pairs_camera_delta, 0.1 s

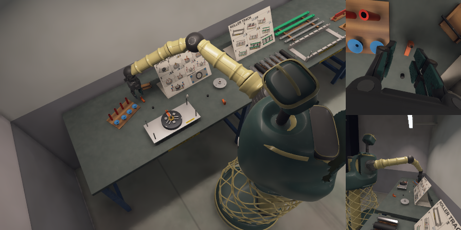R -264 -161 1753, 11 55 83, 76 -59 29, 40. Base. Camera 2289, -11 -55 -83

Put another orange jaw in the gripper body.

position x=-3 y=-14 z=+28 rotation rx=+0.4 ry=+0.2 rz=+0.7
